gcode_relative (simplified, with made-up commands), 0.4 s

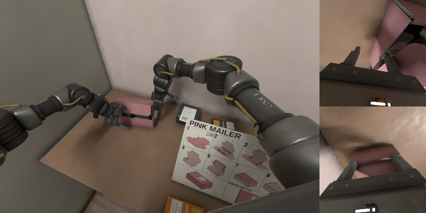R 646 -117 89, 6 14 -99, -92 39 0, 99. L 609 65 75, 7 -53 -84, 88 -36 30, 70. Base. Camera 125 -17 655, 68 -15 -72, -22 -98 0

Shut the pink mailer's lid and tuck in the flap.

T1 G91 G1 X0.0 Y0.0 Z0.0 A0.0 B0.0 C0.0 S100.0
T2 G91 G1 X0.2 Y0.7 Z-2.6 A0.0 B0.0 C0.0 S70.4
